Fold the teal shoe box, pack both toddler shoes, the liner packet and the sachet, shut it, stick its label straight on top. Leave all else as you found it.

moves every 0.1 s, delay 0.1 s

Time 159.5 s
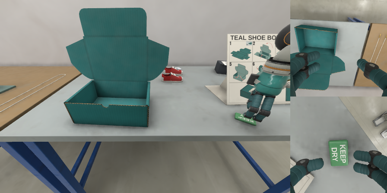C531 R596558324500600500440501420048t500467630i512532631m488532630e627476260 L443464309498598521400498500066t500542642i512459643m488459643e387436257 E500532

R500500500
hold
R500501500
R500506500
R500512500
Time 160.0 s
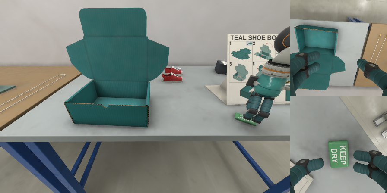C531 R596559325500600501440501420048t500467630i512532631m488532630e627477260 L443465309498598521400498500066t500542642i512459643m488459643e387436257 E500532

R500514500
R500513500
R500509500
R500505500
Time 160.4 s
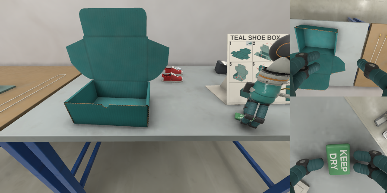C531 R596564324500600501440501420048t500467630i512532631m488532630e625480261 L443465309498598521400498500066t500542642i512459643m488459643e387436257 E500532

R500502500
R500502500
hold
R500502500t500504500i500496501m500496501
Rt500511500i500488501m500488501
Rt500511500
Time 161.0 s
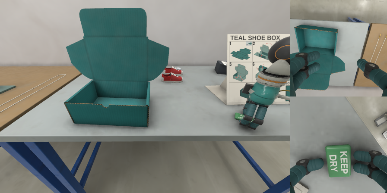C531 R596565325500600501440501420048t500467630i512532630m488532630e625481261 L443465309498598521400498500066t500542642i512459643m488459643e387436257 E500532

Rt500512500i500488500m500488500
Rt500500499i500500499m500500499
Rt500501497i500499498m500499498
R501502500t500501497
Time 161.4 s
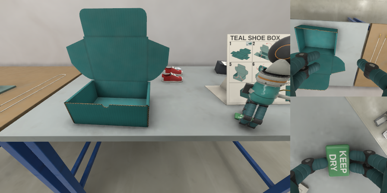C531 R596565325500600501440501420034t500474631i512524632m488525632e625481261 L443465309498598521400498500066t500542642i512459643m488459643e387436257 E500532

Rt500504498i500497499m500498499
hold
R500501500
hold
R500502500
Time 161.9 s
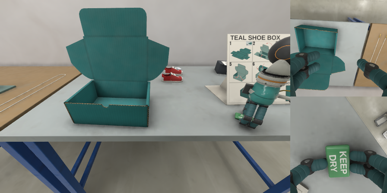C531 R596565325500600501440501420034t500474629i512525630m488525630e625481261 L443464309498598521400498500066t500542642i512459643m488459643e387436257 E500532

hold
R500502500
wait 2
R500498500
R500494500
R500491501
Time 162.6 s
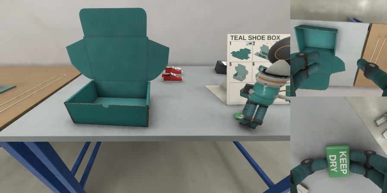C531 R596565325500600501440501420034t500474629i512525630m488525630e625481261 L443465309498598521400498500066t500542642i512459643m488459643e387436257 E500532

R500489500
R500483499
R500476500
R500469501
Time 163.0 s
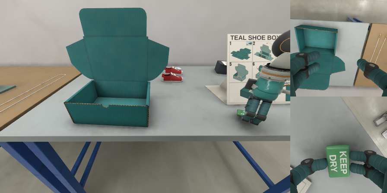C531 R596560324501600501440501420034t500474629i512525630m488525630e627478260 L443464309498598521400498500066t500542642i512459643m488459643e387436257 E500532

R500464500
R499462499
R497461499500502500500
R492458496501507501500
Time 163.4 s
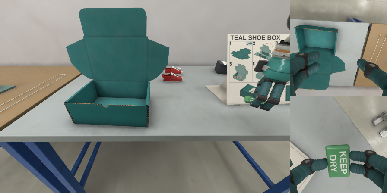C531 R596544324501600501440501420034t500474629i512525630m488525630e629471258 L443464309498598521400498500066t500542642i512459643m488459643e387436257 E500532

R487455493502513502500
R484453490503516502500e506476492
R483452490503517502500e504476493
R482452490503517502500e502479495
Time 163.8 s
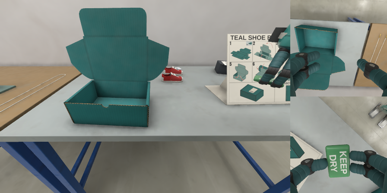C531 R590524321499600505427503432034t500474629i512525630m488525630e631461256 L443464309498598521400498500066t500542642i512459643m488459643e387436257 E500532

R482452490503517502500e501480496
R482453490503517502500
R482451490503517502500
R482450490503517502500
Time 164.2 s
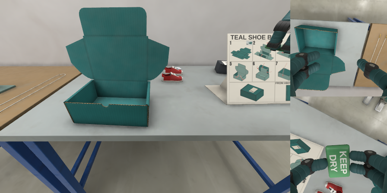C531 R583502317498599511412504454034t500474629i512525630m488525630e632452254 L443464309498598520400498500066t500542642i512459643m488459643e387436257 E500532

R483452490503517502500
R482453490503516502500t500502500m500497499
R482452490503516502500
R482452490503517502500e488478506
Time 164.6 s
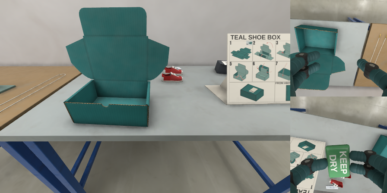C531 R575481312499599517402502478034t500474629i512525630m488525630e629444255 L443464309498598521400498500066t500542642i512459643m488459643e387436257 E500532

R483455491503516502500
R489472494502510501500
hold
hold
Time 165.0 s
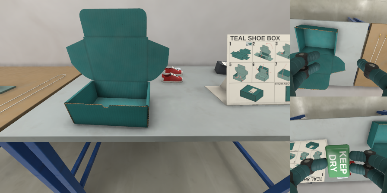C531 R568463308500598522400500500035t500473630i512525630m488525630e625437257 L443465309498598521400498500066t500542642i512459643m488459643e387436257 E500532

hold
hold
B503500495
B508499487
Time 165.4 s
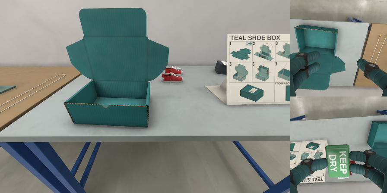C531 R568463308500598522400500500035t500473630i512525630m488525630e625437257 L443465309498598521400498500066t500542642i512459643m488459643e387436257 E500532

B514497478
B520495470
B526494462
B531493454
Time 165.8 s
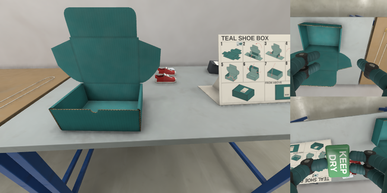C531 R568463308500598522400500500035t500473630i512525630m488525630e625437258 L443465309498598521400498500066t500542642i512459643m488459643e387436257 E500532

B535491446
B539490440
B542489435
B545488430
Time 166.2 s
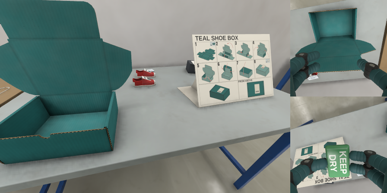C531 R568463308500598522400500500035t500473630i512525630m488525630e625437257 L443465309498598521400498500066t500542642i512459643m488459643e387436257 E500532

B548487426
B550487423
R501500501 B551486421
B551486420
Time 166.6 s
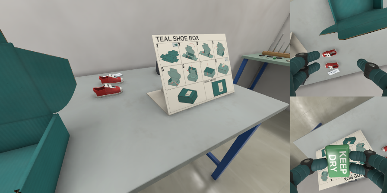C531 R568463308500598522400500500035t500473630i512525630m488525630e625437257 L443465309498598521400498500066t500542642i512459643m488459643e387436257 E500532

B551486420
B550486421
B549487424
B547488427
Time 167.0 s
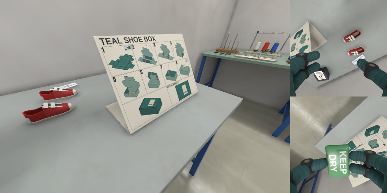C531 R568463308500598522400500500035t500473630i512525630m488525630e625437257 L443465309498598520400498500066t500542642i512459643m488459643e387436257 E500532

B545488431
B542489436
B538491442
B533492448
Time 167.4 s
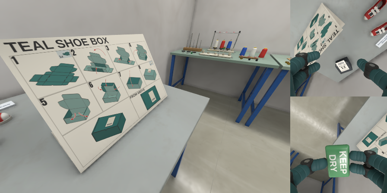C531 R568463308500598522400500500035t500473630i512525630m488525630e627437256 L443465309498598520400498500066t500542642i512459643m488459643e389436262 E500532

B528493456
B523495464
B518496472
B513497480
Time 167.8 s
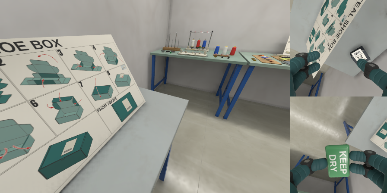C531 R568463308500598522400500500035t500473630i512525630m488525630e624437257 L443465309498598520400498500066t500542642i512459643m488459643e387436256 E500532

B507499489
hold
hold
hold
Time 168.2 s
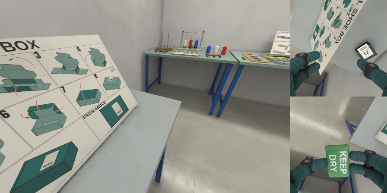C531 R568463308500598521400500500035t500473630i512525630m488525630e624437257 L443465309498598520400498500066t500542642i512459643m488459643e387436256 E500532

hold
hold
L481512495499501500500t500496495i500504495m500504495
L461523488498503500500t500495500i500503500m500504500
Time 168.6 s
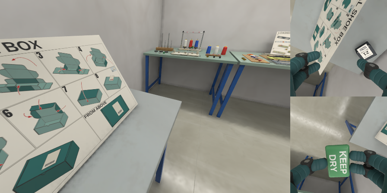C531 R568463308500598522400500500035t500473630i512525630m488525630e624437257 L443465309498598521400498500066t500542642i512459643m488459643e387436256 E500532

L454527485498504500500t500499498i500502496m500503496
L455526486498504500500t500498499i500501500m500501500
L457527488497503501500t500493499i500506498m500506498
Rt500503499m500498500 L457527488497503501500t500500497i500500498m500500498
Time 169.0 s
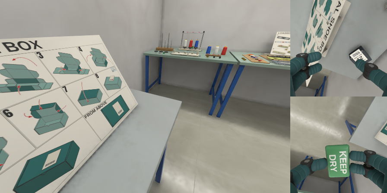C531 R568463308500598522400500500035t500473630i512525630m488525630e625437257 L424476304499598518400498505059t500539639i512463640m488463640e376440241 E500532

L456527487498504500500t500497500i500503499m500503499
L455526487498504500500t500505499i500498498m500498498
L456526487498503500500t500500501i500500499m500500499
L457527487498503500500t500495498i500504498m500504498
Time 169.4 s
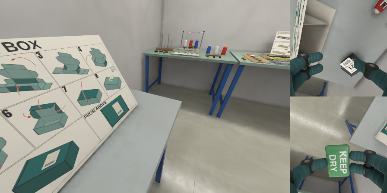C531 R568463308500598522400500500035t500473630i512525630m488525630e625437257 L404488298499599513401498511054t500536638i512465638m488465638e370440223 E500532

L456527487497503501500t500501499i500498500m500498500
L456526487498503501500m500498500
L456526487498504500500
L456527487498504500500
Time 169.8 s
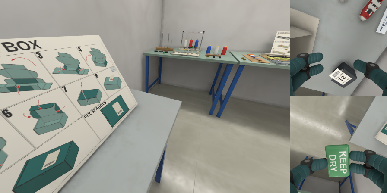C531 R568463308500598522400500500035t500473630i512525630m488525630e625437257 L385500292500600510401498515054t500536637i512465637m488465637e370437212 E500532

L456527488498503501500
L456526488498503501500
L456526487498503501500
L456527487498503501500
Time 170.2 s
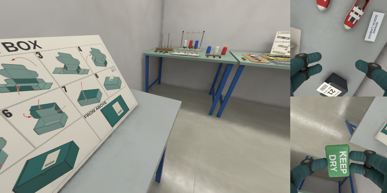C531 R568463308500598522400500500035t500473630i512525630m488525630e625437257 L365513286500600506402499521058t500538637i512463638m488464637e370437209 E500532

L456527488498504500500
L457527488498504500500
L457527487498503501500
L456527487498503501500
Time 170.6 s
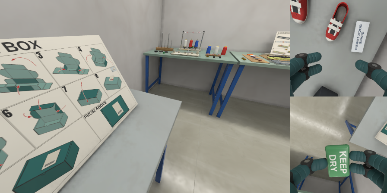C531 R568463308500598522400500500035t500473630i512525630m488525630e625437257 L346525280501600502404500527058t500538637i512463638m488463637e369440212 E500532

L456527487498504501500
L459525489498503501500
L475515493499502501500
L492505498
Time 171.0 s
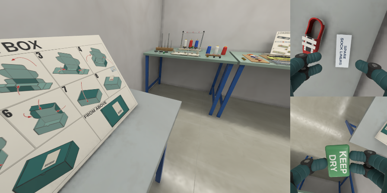C531 R568463308500598522400500500035t500473630i512525630m488525630e625437257 L329536274501600498405501531058t500538637i512463638m488463637e367449219 E500532

hold
hold
L502514508
Re500500500 L503529516e501518520
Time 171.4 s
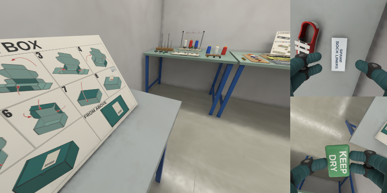C531 R568463308500598522400500500035t500473630i512525630m488525630e624437257 L324538273500600498405501532058t500538637i512463638m488463637e367450219 E500532

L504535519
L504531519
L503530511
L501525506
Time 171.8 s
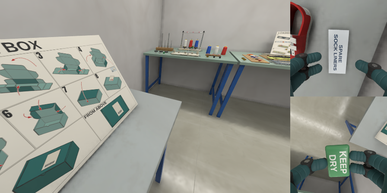C531 R568464308500598522400500500035t500473630i512525630m488525630e625437257 L326552280500600498405501532058t500538637i512463638m488463637e368460228 E500532

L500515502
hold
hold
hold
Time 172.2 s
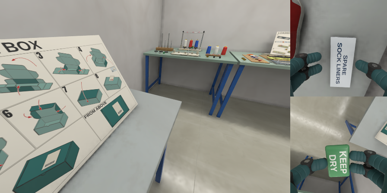C531 R568463308500598522400500500035t500473630i512525630m488525630e625437257 L327559282500600498405501532058t500538637i512463638m488463637e368465231 E500532

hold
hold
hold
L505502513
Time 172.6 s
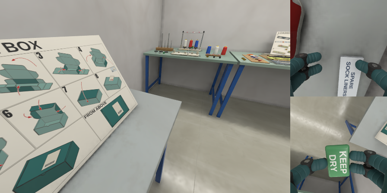C531 R568463308500598522400500500035t500473630i512525630m488525630e625437257 L327559282500600498405500532058t500538637i512463638m488463637e368465231 E500532

L509503527500501500500
L511504532
L510505530500501500500
L507508521500501500500
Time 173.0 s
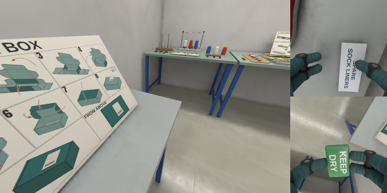C531 R568464308500598522400500500035t500473630i512525630m488525630e625437257 L330560291500600498406501533058t500538637i512463638m488463637e371469238 E500532

L504509510
L501506504
L500503501
hold
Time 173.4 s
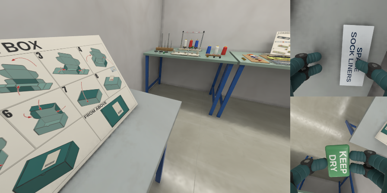C531 R568463308500598522400500500035t500473630i512525630m488525630e625437257 L332563297500600498406501534058t500538637i512463638m488463637e374474244 E500532

hold
Lt500500499
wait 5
L499501499
hold
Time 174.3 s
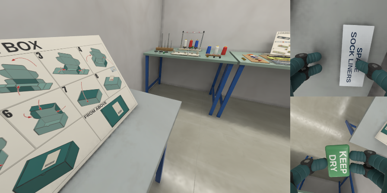C531 R568463308500598522400500500035t500473630i512525630m488525630e625437257 L332563297500600498406501534058t500538636i512463638m488463637e374475244 E500532

L500502500
L502502500t500500501
L504503498t500501501
L506503496
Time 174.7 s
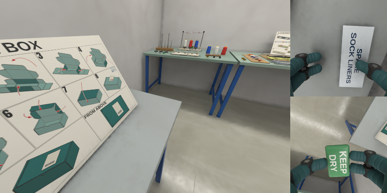C531 R568463308500598522400500500035t500473630i512525630m488525630e624437257 L332564297499600498406500534058t500538636i512463638m488463637e374475244 E500532

L508502493
L510502491
L511502490
L509502492t500498501
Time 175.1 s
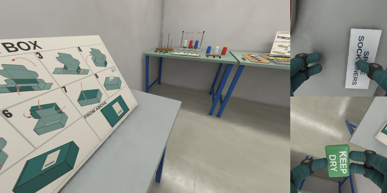C531 R568464308500598522400500500035t500473630i512525630m488525630e624437257 L335563294499600499406500534059t500539636i512463638m488463637e372471239 E500532

hold
hold
L501503499t500498500
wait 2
L498495500
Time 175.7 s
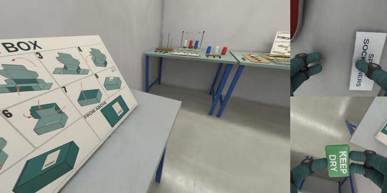C531 R568464308500598522400500500035t500473630i512525630m488525630e624437257 L336563293499600499406500534058t500538636i512463638m488463637e370469237 E500532

L494489502
L485489506
L479494507t500501500
L486498505
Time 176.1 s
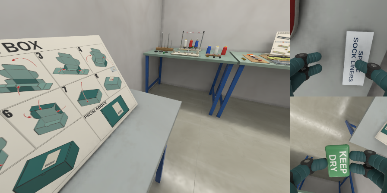C531 R568463308500598522400500500035t500473630i512525630m488525630e625437257 L333560294500600498406500534057t500537637i512463638m488463637e371469239 E500532

hold
hold
hold
R500500500
